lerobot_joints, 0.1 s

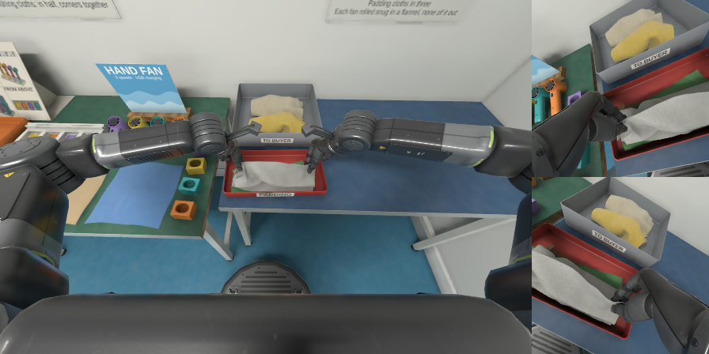R joints 85 50 -100 113 -119 60 -103, 443 -145 877, -25 21 -95, 97 0 -25, 0, tips 16 36 126, 24 49 125, 7 49 126, -10 43 56, -22 42 51. L joints 74 38 -86 113 52 -78 90, 442 86 879, -21 -20 -96, -96 -15 24, 0, tips 15 -44 125, 25 -49 125, 6 -50 125, -10 -43 56, -22 -42 51. Torso joints 301. Base. Head 0 55. Camera 81 0 1378, 54 0 -84, 0 -100 0
{"right_j1.pos": 85.4, "right_j2.pos": 49.6, "right_j3.pos": -99.7, "right_j4.pos": 113.3, "right_j5.pos": -118.6, "right_j6.pos": 60.5, "right_j7.pos": -103.0, "right_grip.pos": 0, "right_thumb_x.pos": 16.1, "right_thumb_y.pos": 36.0, "right_thumb_z.pos": 125.6, "right_index_x.pos": 24.1, "right_index_y.pos": 48.6, "right_index_z.pos": 124.8, "right_middle_x.pos": 6.9, "right_middle_y.pos": 48.7, "right_middle_z.pos": 126.4, "right_ring_x.pos": -10.5, "right_ring_y.pos": 42.6, "right_ring_z.pos": 55.9, "right_little_x.pos": -21.9, "right_little_y.pos": 41.5, "right_little_z.pos": 50.9, "left_j1.pos": 74.2, "left_j2.pos": 38.4, "left_j3.pos": -85.8, "left_j4.pos": 112.9, "left_j5.pos": 51.8, "left_j6.pos": -78.5, "left_j7.pos": 89.7, "left_grip.pos": 0, "left_thumb_x.pos": 14.8, "left_thumb_y.pos": -44.1, "left_thumb_z.pos": 124.6, "left_index_x.pos": 25.3, "left_index_y.pos": -48.6, "left_index_z.pos": 125.2, "left_middle_x.pos": 6.3, "left_middle_y.pos": -49.5, "left_middle_z.pos": 125.3, "left_ring_x.pos": -10.4, "left_ring_y.pos": -42.9, "left_ring_z.pos": 55.8, "left_little_x.pos": -22.0, "left_little_y.pos": -41.8, "left_little_z.pos": 50.9, "t1.pos": 300.6, "forward.pos": 0.0, "left.pos": 0.0, "turn_left.pos": 0.0, "pan.pos": 0.1, "tilt.pos": 55.1}

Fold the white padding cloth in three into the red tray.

{"right_j1.pos": 85.4, "right_j2.pos": 49.2, "right_j3.pos": -99.7, "right_j4.pos": 112.2, "right_j5.pos": -117.8, "right_j6.pos": 60.2, "right_j7.pos": -103.8, "right_grip.pos": 0, "right_thumb_x.pos": 20.2, "right_thumb_y.pos": 78.9, "right_thumb_z.pos": 102.5, "right_index_x.pos": 17.9, "right_index_y.pos": 31.6, "right_index_z.pos": 115.4, "right_middle_x.pos": 3.4, "right_middle_y.pos": 28.9, "right_middle_z.pos": 112.5, "right_ring_x.pos": -10.7, "right_ring_y.pos": 42.6, "right_ring_z.pos": 56.1, "right_little_x.pos": -21.5, "right_little_y.pos": 41.5, "right_little_z.pos": 50.9, "left_j1.pos": 74.2, "left_j2.pos": 38.3, "left_j3.pos": -86.0, "left_j4.pos": 111.6, "left_j5.pos": 52.7, "left_j6.pos": -77.2, "left_j7.pos": 88.4, "left_grip.pos": 0, "left_thumb_x.pos": 20.6, "left_thumb_y.pos": -83.2, "left_thumb_z.pos": 102.0, "left_index_x.pos": 17.2, "left_index_y.pos": -30.6, "left_index_z.pos": 116.3, "left_middle_x.pos": 4.3, "left_middle_y.pos": -31.9, "left_middle_z.pos": 113.6, "left_ring_x.pos": -10.6, "left_ring_y.pos": -42.6, "left_ring_z.pos": 55.8, "left_little_x.pos": -21.5, "left_little_y.pos": -41.7, "left_little_z.pos": 51.1, "t1.pos": 300.4, "forward.pos": 0.0, "left.pos": -0.2, "turn_left.pos": 0.0, "pan.pos": 0.1, "tilt.pos": 54.9}
